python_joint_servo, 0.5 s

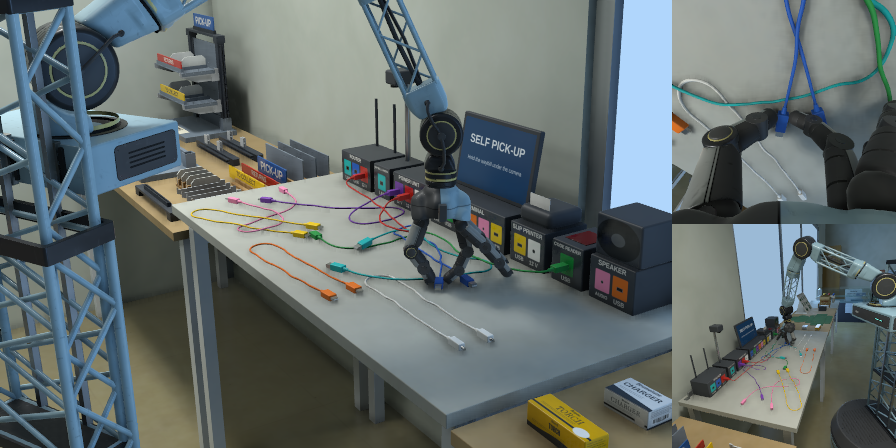R joints 30 58 -16 103 25 25 -3, 526 -435 24, -6 -2 -100, 52 -85 -1, 14, tips 0 -21 176, 30 125 157, 0 16 178, -30 124 157. Torso joints 634. Base. Camera -932 -1194 705, 78 53 -33, 55 -83 -4
arm.servo_j([0.517, 1.009, -0.272, 1.790, 0.441, 0.428, -0.057])
arm.gripper.move(0.014)
arm.move_thumb(0.000, -0.021, 0.176)
arm.move_index(0.030, 0.125, 0.157)
arm.move_middle(0.000, 0.016, 0.178)
arm.move_ring(-0.030, 0.124, 0.157)
torso.move(0.634)
base.move(0.000, 0.000, 0.000)

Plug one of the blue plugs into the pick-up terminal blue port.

arm.servo_j([0.514, 1.003, -0.274, 1.796, 0.440, 0.423, -0.055])
arm.gripper.move(0.000)
arm.move_thumb(0.000, -0.002, 0.167)
arm.move_index(0.030, 0.114, 0.166)
arm.move_middle(0.000, -0.013, 0.164)
arm.move_ring(-0.030, 0.113, 0.166)
